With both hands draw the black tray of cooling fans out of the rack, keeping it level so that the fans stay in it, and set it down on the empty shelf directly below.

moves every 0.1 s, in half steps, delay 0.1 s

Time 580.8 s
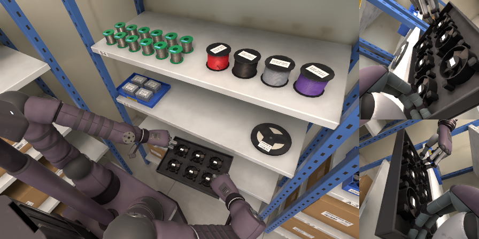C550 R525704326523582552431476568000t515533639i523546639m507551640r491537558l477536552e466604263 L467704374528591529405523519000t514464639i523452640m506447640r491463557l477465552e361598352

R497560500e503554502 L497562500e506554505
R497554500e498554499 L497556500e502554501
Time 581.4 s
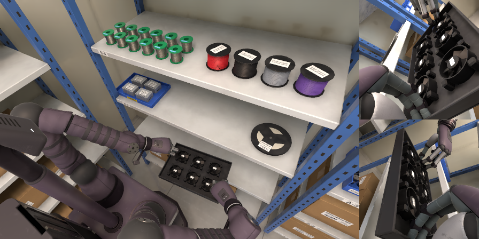C550 R525720326523582552431476568000t514533639i523545639m506551640r491537558l477536552e467620263 L467721374528591530405523519000t514464639i523452640m506447640r491463557l477465552e362614353

R497550500e498554499 L497552500e500554500
R497548500e497552498 L497550500e498552499
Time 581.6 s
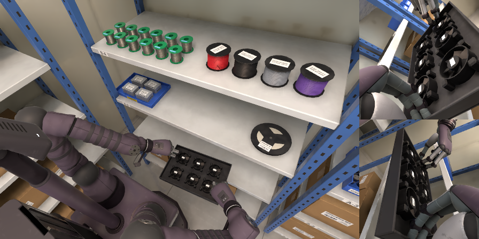C550 R525725326523582552431476568000t514533639i523545640m506552640r491537558l477536552e467625263 L467725374528591530405523519000t514464639i523452640m506447640r491463557l477465552e362619353

R497548500e498552499 L497550500e498552499
R497550500e500552500 L500552500e500552500
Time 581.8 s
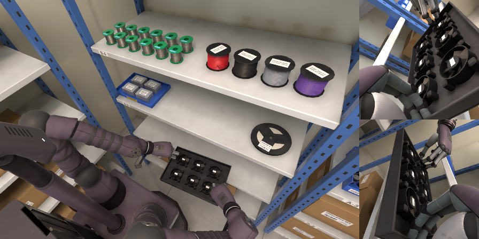C550 R525729326523582552431476568000t514533639i523545640m506552640r491537558l477536552e467629263 L467730374528591529405523519000t514464639i523452640m506447640r491463557l477465552e362623353

R500550500e498554499 L500552500e500552500
R500552500e500554500 L500554500e502554501
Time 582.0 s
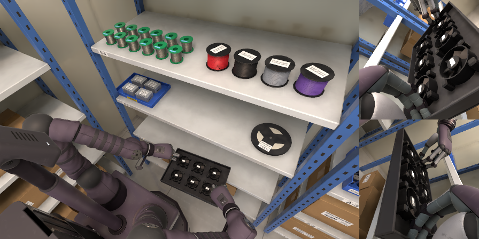C550 R525734326523582552431476568000t514533639i523545639m506551640r491537558l477536552e467634263 L467734374528591529405523519000t514464639i523452640m506447640r491463557l477465552e362628353

R498550499e497554498 L500550500e498554499
R497550500e498554499 L497552500e498554499
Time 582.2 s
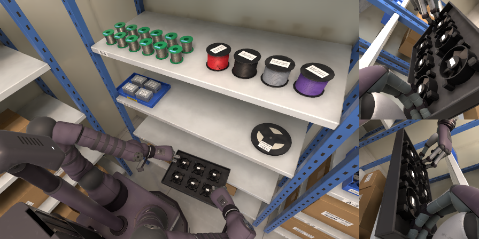C550 R525738326523582552431476568000t514533639i523545639m506552640r491537558l477536552e467638263 L467739374528591530405523519000t514464639i523452640m506447640r491463557l477465552e362632353

R497548500e497554498 L497548500e497554498
R497548500e498552499 L497550500e498552499
